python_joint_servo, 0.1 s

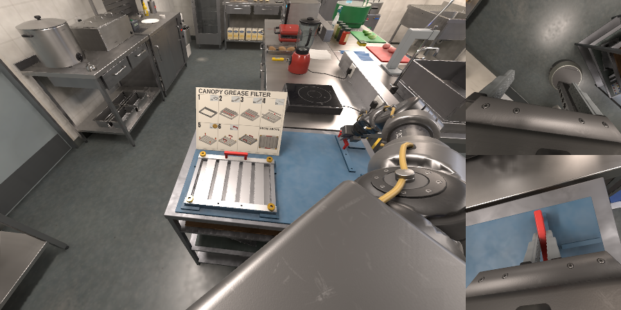R joints 56 75 -119 34 -7 23 -50, 359 -917 54, 38 -33 -87, -66 -75 0, 13. L joints -28 125 23 116 -67 23 136, 418 475 326, 0 0 -100, 0 -100 0, 110. Torso joints 906. Base. Head -35 48. Camera 115 -45 700, 55 -38 -74, -57 -82 0
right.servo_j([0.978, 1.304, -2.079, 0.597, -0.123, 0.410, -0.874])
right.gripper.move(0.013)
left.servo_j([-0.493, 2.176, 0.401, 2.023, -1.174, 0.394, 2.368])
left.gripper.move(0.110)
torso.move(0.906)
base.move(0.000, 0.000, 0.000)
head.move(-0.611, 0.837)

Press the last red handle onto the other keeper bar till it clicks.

right.servo_j([1.059, 1.340, -2.098, 0.653, -0.176, 0.389, -0.924])
right.gripper.move(0.000)
left.servo_j([-0.491, 2.175, 0.400, 2.024, -1.175, 0.394, 2.368])
